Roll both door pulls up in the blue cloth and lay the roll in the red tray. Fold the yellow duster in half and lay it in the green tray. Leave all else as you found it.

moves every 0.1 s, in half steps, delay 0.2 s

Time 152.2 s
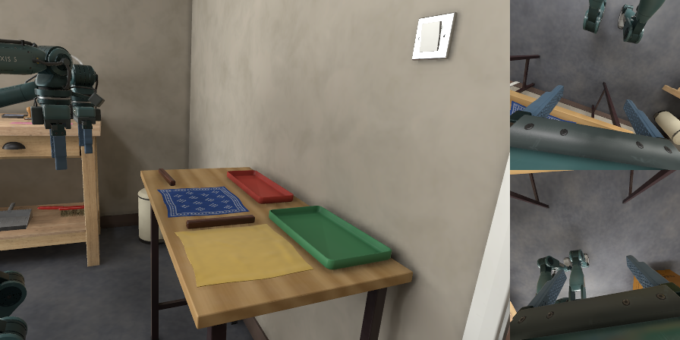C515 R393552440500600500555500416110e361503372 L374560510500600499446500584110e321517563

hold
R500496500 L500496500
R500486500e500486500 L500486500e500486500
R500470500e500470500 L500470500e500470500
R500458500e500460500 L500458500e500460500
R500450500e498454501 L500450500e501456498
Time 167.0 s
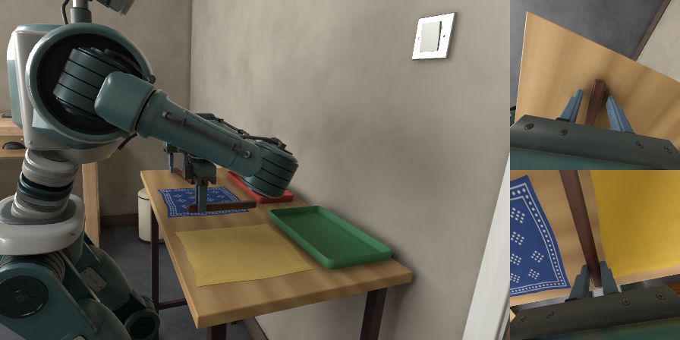C515 R471583462500600500538500407020e510538398 L430594587500600500584500554044e365509564

L500500500500502500460
L500500500500500500460
hold
hold
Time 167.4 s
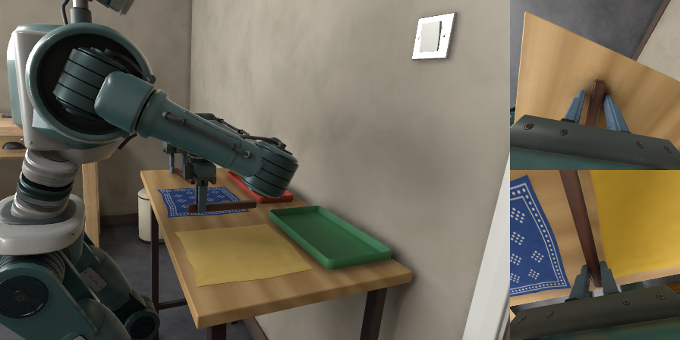C515 R471583462500600500538500407020e510538398 L430594588500600500585500553026e365509564

hold
L500498500
L500490500
L500478500
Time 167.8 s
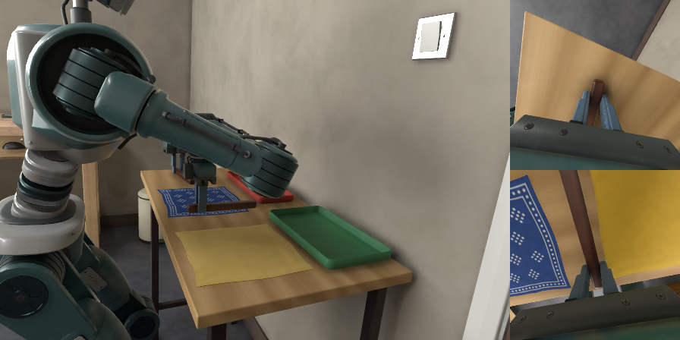C515 R471583462500600500538500407020e510538398 L430594587500600500585500553020e365509564

L500464500
L500456500
L500460500
L500472500
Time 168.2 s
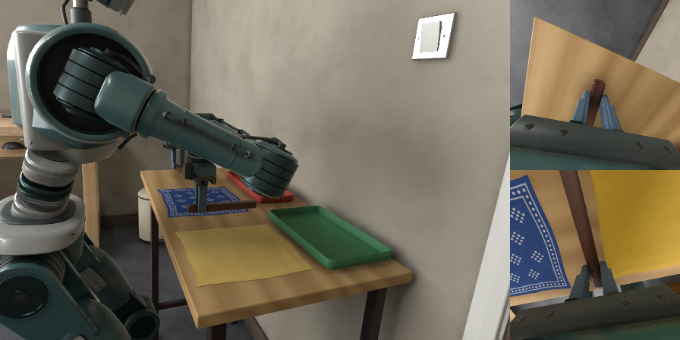C515 R471583462500600500538500407020e509538398 L430587588500600500585500553020e363507563

L500486500
hold
hold
R500500500500494500500 L506500495
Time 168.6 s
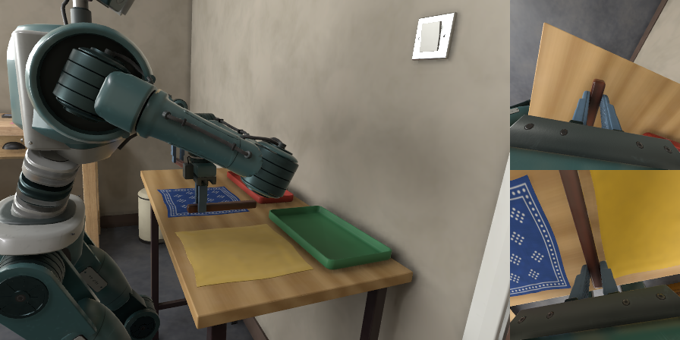C515 R471583462500600500538500407020e510538398 L429583588500600500585500553020e362507562

R503500503500488500500 L509500492500502500500
R506500506500478500500 L514500488
R506500506500470500500 L520500483500504500500
R508500509500466500500 L523500480500506500500
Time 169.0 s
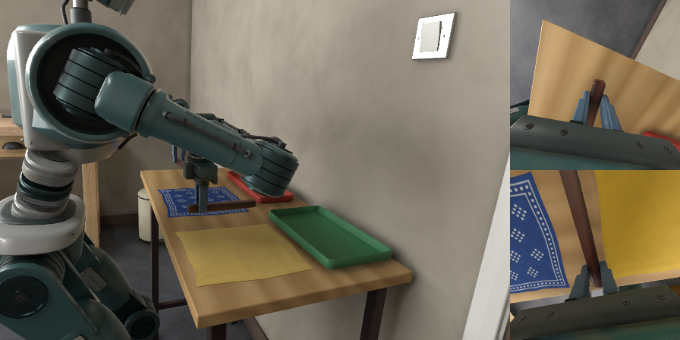C515 R471583462500600500546500411020e510537398 L431583586500600500585500553020e363507563

R508500509500464500500 L523500478
R508500509500464500500 L525502478500504500500
R508500509501464498500e506480506 L525502478500506500500
R508500509501464498500e506480506 L523500478
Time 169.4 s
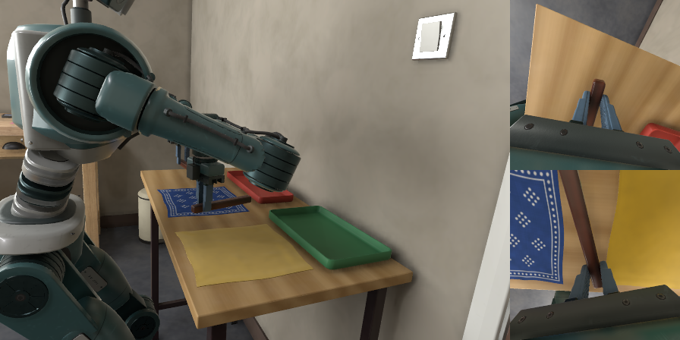C515 R473584464499600500568500427020e511535399 L437584581500600500587500549020e366508564

R508502507500464500500 L523500478500504500500
R508500509500464500500 L525500478499506498500
R508500509500462500500 L525500478
R508500509500462500500 L523500478500504500500
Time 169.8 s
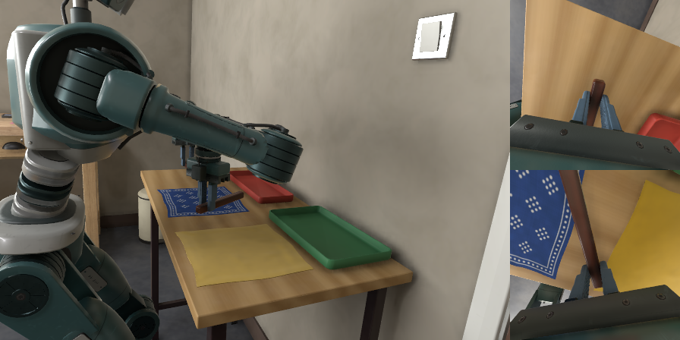C515 R475584466500600500586500449020e512532400 L442584577500600500589500546020e370509565

R510500507500464500500 L523502478500506500500e523498507
R510500507500464500500 L523502480
R508502509501464498500 L525500480500504500500
R508502509501464498500 L523500478500504500500
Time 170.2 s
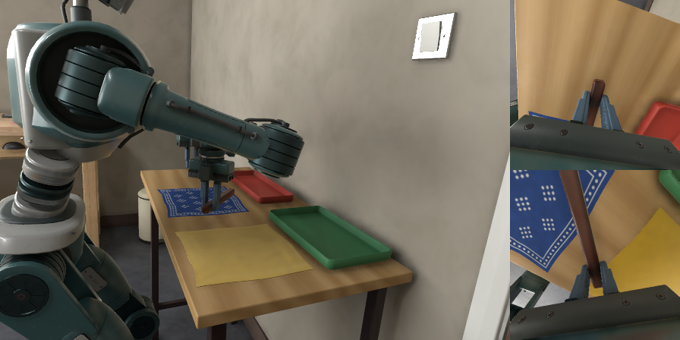C515 R477584468499600500597501475020e512529401 L447584572500600500590500543020e374509567

R508500509500464500500 L525500478500506500500
R508500507500464500500 L523500478
R508500507500462500500 L523500478500504500500
R508500509500462500500 L523500478500506500500e525498506
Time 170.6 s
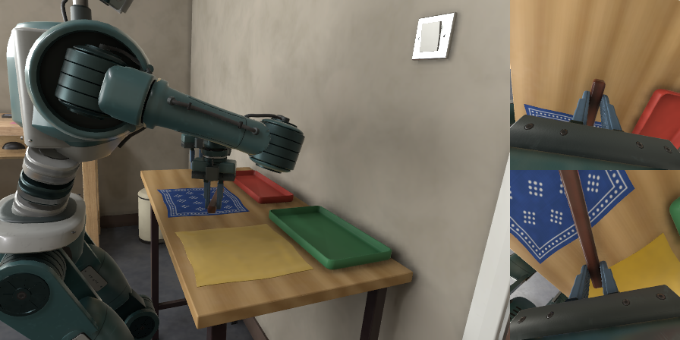C515 R478584470500600500600500503020e512528402 L453584567500600500592500540020e379511568

R507500512500466500500 L526500477
R501502525500470500500 L527502466500504500500
R492506541500476500500 L528508450
R479512563500486500500 L532512430
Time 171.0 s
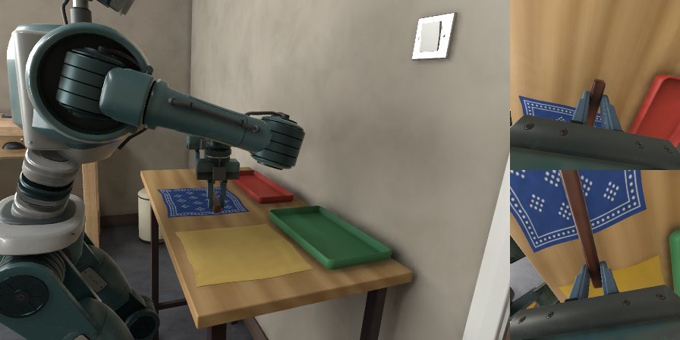C515 R480584473500600500596500529020e512527405 L458584561500600500593500537020e385511568

R471514581501494498500 L536514417
R467516588 L536516411498502499500
R468514584 L534514416e562508496
R476510564 L523510438
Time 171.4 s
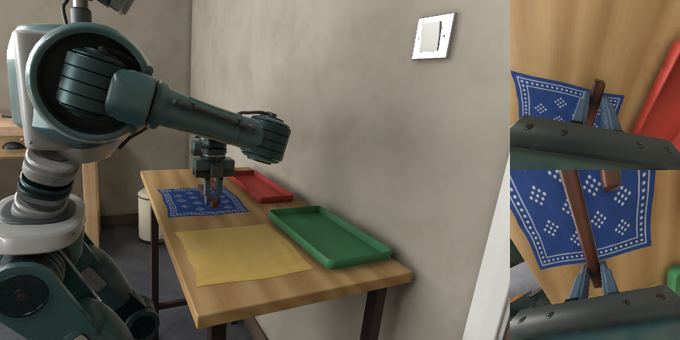C515 R474588489500600500593500536020e505528422 L466588544500600500593500536020e397514569

R486506540 L514506462
R492504519 L508504480
R497502510 L505502489
hold
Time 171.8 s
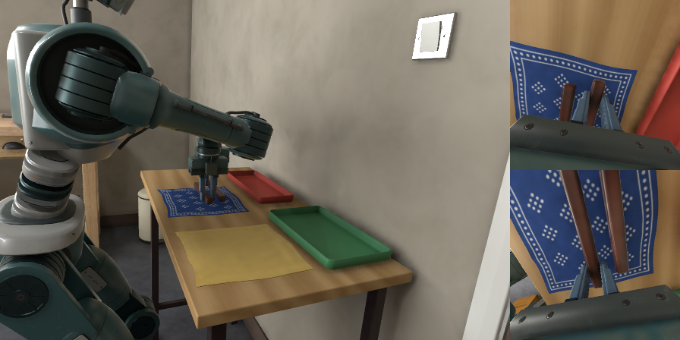C515 R470589499500600500593500536020e499529431 L469589534500600500593500536020e405515568

hold
hold
R498504499 L494502498
R498508499 L491508495
R498514501 L491516495500498500500
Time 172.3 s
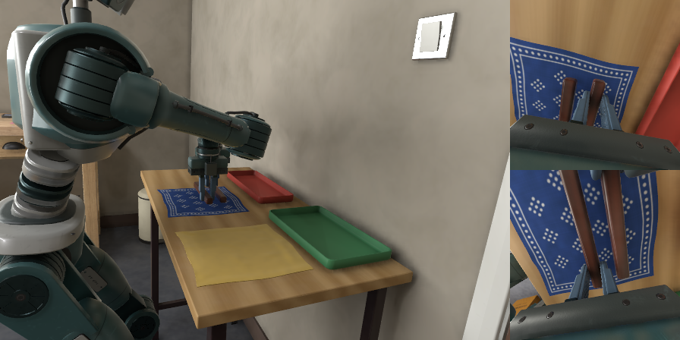C515 R470590500500600500593500536020e499530431 L469590533500600500593500536020e405515568

R499518502 L491520495
R500518500 L494516498
R500514500500498500510 L498512499500500500510
R500506500500498500506 L500506500500500500506
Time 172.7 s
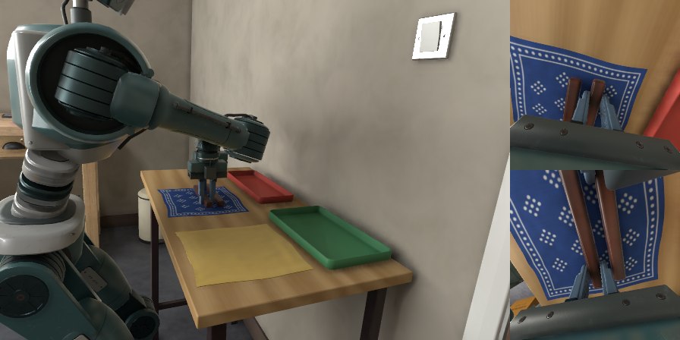C515 R469593500500600500593500536020e498532431 L467593532500600500593500536020e404517568

hold
R500500500 L502500501
hold
L500500500
hold
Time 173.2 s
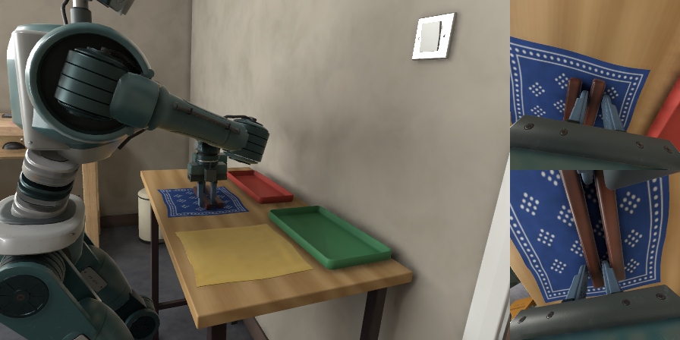C515 R469594500500600500593500536026e498532431 L468594532500600500593500536026e404517567

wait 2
R500490500 L500490500
R500480500500502500503e506484502 L500480500500500500503
R504470499500504500500 L501472502500496500500
R511466499500508500506 L505470506500492500506
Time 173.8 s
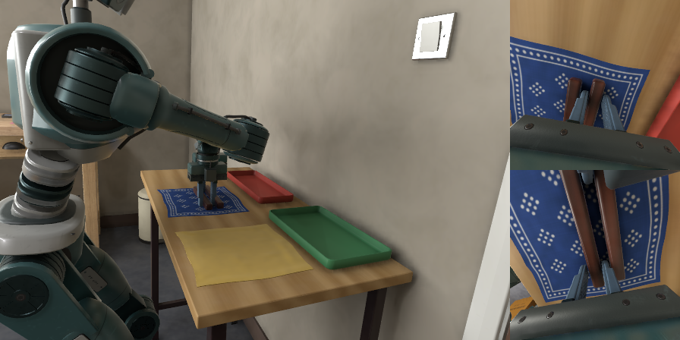C515 R469593500500600500593500536026e499530431 L468593532500600500593500536026e404516568

R521474498500516500500 L509476511500484500500
R532486497500524500504 L509488517500474500504
R539496497500530500500 L512496522500470500500
R540500498500532500504 L514500523500468500504
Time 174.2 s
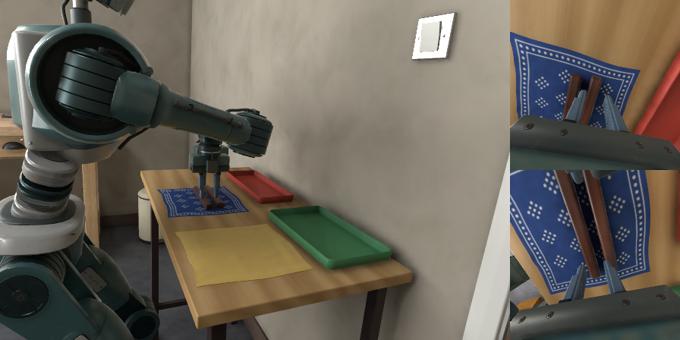C515 R473587500500600500596500528036e501528430 L469587534500600500589500545036e403515568

R543504496500532500500 L514502523500466500500
R545504497500534500503 L514504523500466500503
R542502498500534500500 L514504523500468500500
R543504496500532500500 L516504524502468501500
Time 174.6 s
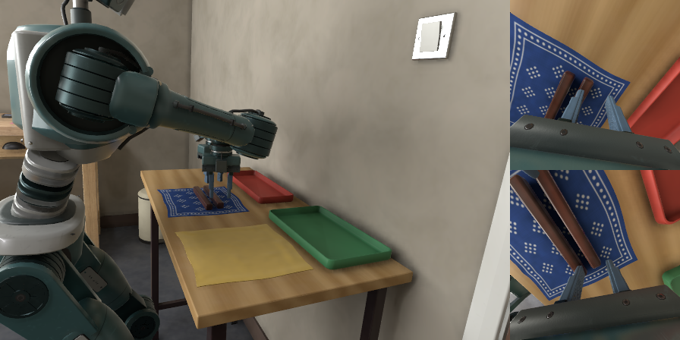C515 R482587499500600500600500503043e502528427 L472587540500600500575500566044e404515568

R543510496500532500500 L515510526502466501500e509500499
R540516498500532500500 L515516527501468498500e509498499
R534522500500530500500 L513524525501470498500
R525526499501528498500 L513526521500474500500
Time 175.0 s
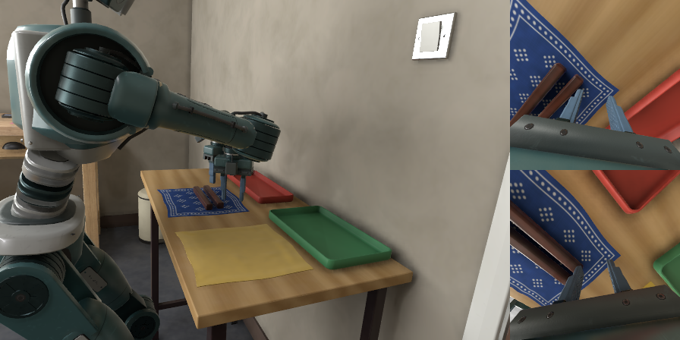C515 R492588499500600500598500478043e503529425 L475589545500600500556500583044e406515567

R517522499502520499500 L509522513500482500500
R509516499502512501500 L503514505500490500500
R502508499 L499506502500496500500
hold
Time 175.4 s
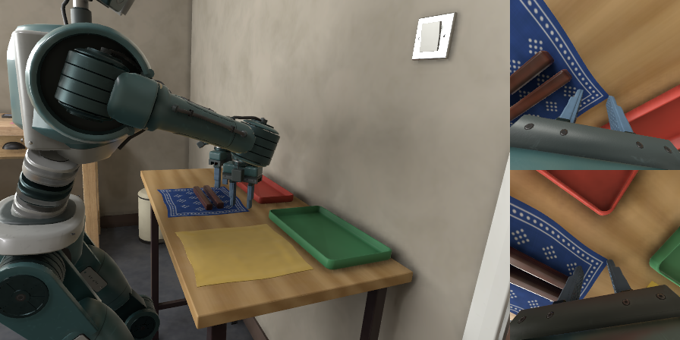C515 R496593498500600500592500461043e503532424 L477594549500600500541500591044e407517567

hold
hold
R499502502 L500502500
R501504502 L500504500
R501508502 L500508500
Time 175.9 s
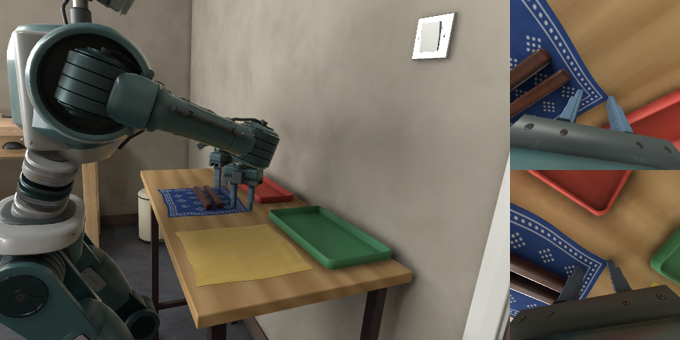C515 R497594499500600500591500460043e503532424 L477595549500600500540500591044e407517567

R499512502 L500512500
R498512501 L500514500
L498512501
R498510499498500499500
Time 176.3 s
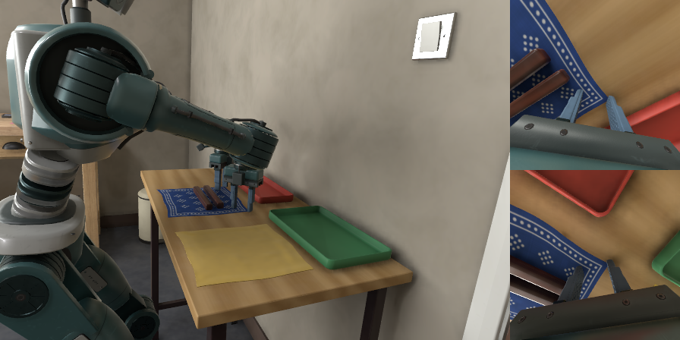C515 R497595499500600501591501460043e502533424 L477596549500600500540500591044e408518567

L500510500
R498508501498500499496 L498510499502500501496
R493508502 L495508494
R491508503498500499496 L494508492500500500496
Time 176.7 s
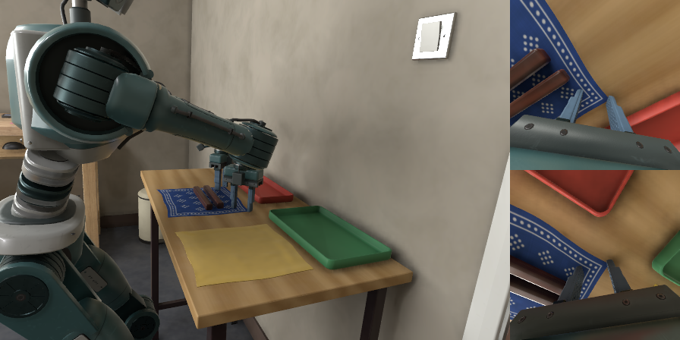C515 R496595499499600500591501459040e502533424 L477596549500600500541500591042e407518567

R488508505 L495508490500500500496
R488508505500500500496 L493508489500500500496
R488508505 L493508489499500502496
R488506505500500500496 L493508489499500502496
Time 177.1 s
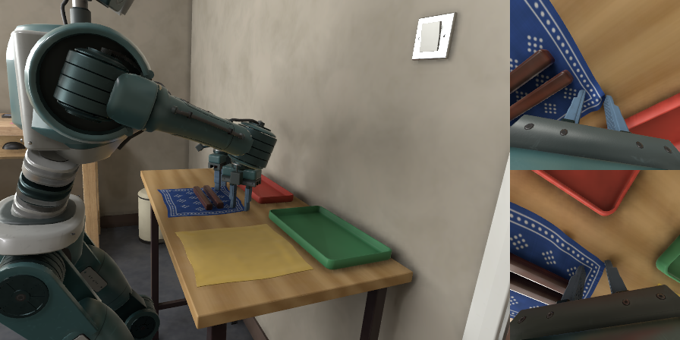C515 R495595500499600500591501459031e501533425 L476596547501600500540500591033e407518567

R488506505 L493508489500500500496
R491508503498500499496 L493508489502500501496
R493506502 L494508492501500502496
R496506501500500500496 L495508496499500502496
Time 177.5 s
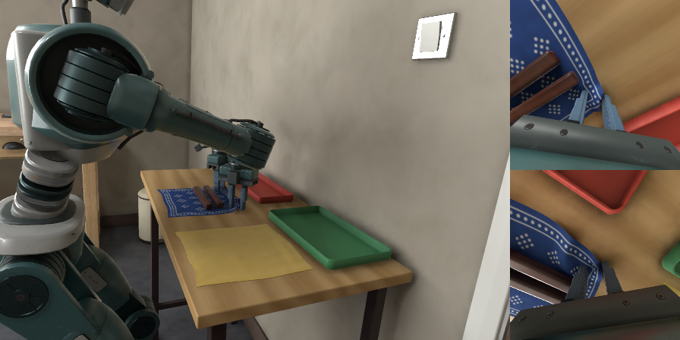C515 R492595501499600500591501459023e501533426 L476596545501600500540499592025e407518567

R496508501 L497508497499500502496
R498508499498500499496 L497508497500500500496
L498508499500500500496
R500508500500500500496 L498508501499500502496
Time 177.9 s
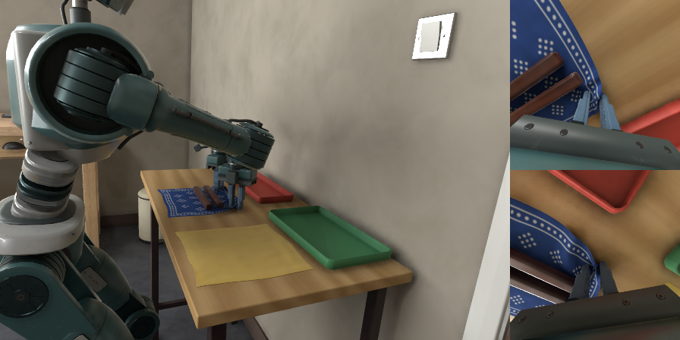C515 R492595501499600500591501459015e500533427 L475596544500600500540500592017e407518567

L498508501499500502496
R502508499498500499497 L499508502500500500497
L499508502500500500497
R501508498498500499497
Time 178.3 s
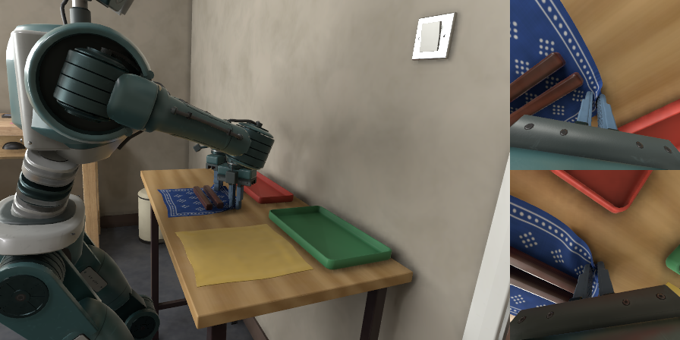C515 R492595501499600500591501459008e500533427 L475596544500600500540500592010e407518567

L498508501502500501497
hold
hold
R502508499500500500497 L498508501499500502500
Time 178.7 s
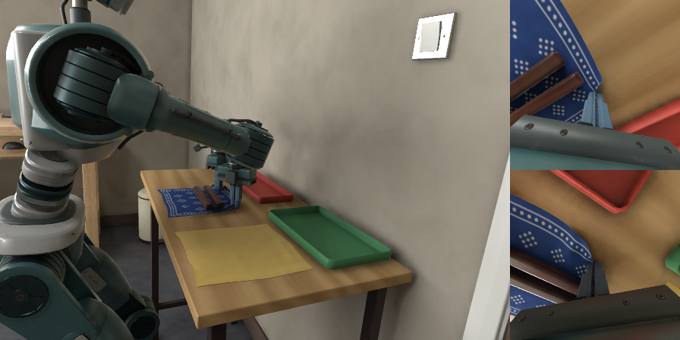C515 R492595501499600500591501459002e500533427 L475596544501600500540499592002e407518567

hold
L498508501499500502506
R501504498498496499506 L498506501499504502500
R499500498499490498500 L496502501499510502500
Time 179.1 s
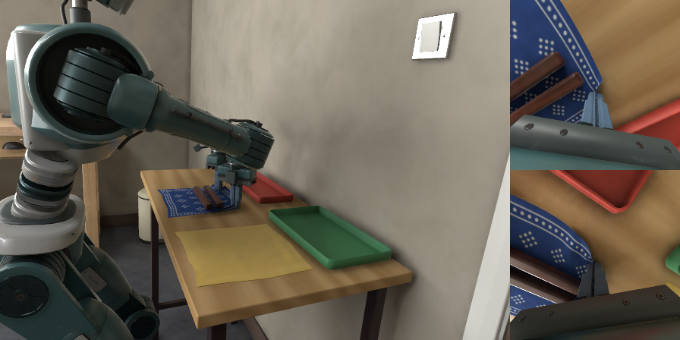C515 R492595501499600501591501459002e500533427 L475596544500600500540500592002e407518567

R496492499499482498500 L494494500502516501500
R494484498498476499500 L492484498502524501500
R490478497500470500500 L493478496500530500500
R489478496500466500500 L491478495499534502500
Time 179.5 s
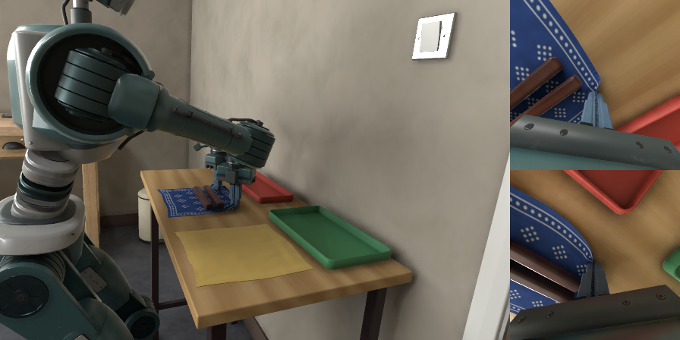C515 R491593501500600500596499471002e501532427 L474594544500600501551500586002e406518567

R487480494500466500500 L487480494499534502500
R485482493498468499500 L485482495500534500500
R483486493498468499500 L483486495500534500500
R481490492499466502500 L481490492500532500500
